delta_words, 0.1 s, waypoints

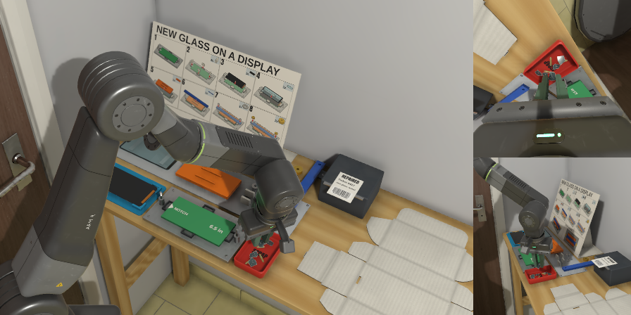R 74 992 774, -11 97 22, -91 -1 -41, 14. Camera 1051, 2 69 72, 100 -2 0

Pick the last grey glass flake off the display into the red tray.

R right 10 down 25 near 3 cw 1 close 3
